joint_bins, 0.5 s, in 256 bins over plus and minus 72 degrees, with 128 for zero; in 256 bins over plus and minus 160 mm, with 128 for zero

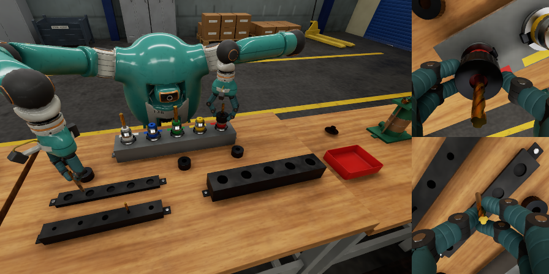R joints 124 73 -89 85 -73 92 -5, 561 -280 142, 0 -2 -100, -73 -68 1, 0, tips 0 -7 144, 12 9 147, -12 2 144. L joints 120 82 -73 135 -68 89 -40, 349 188 123, 1 0 -100, -51 -86 -1, 37, tips 0 27 145, 12 -28 146, -12 -27 146. Torso joints 407. Base. Camera 969 -61 549, -74 22 -63, 26 96 3

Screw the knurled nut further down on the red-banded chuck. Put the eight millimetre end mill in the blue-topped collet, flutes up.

139 127 133 160 136 133 164 0 128 128 128 128 127 127 128 128 128 122 127 134 128 127 131 25 46 128 128 128 128 128 128 128 128 128 128 128 128 128
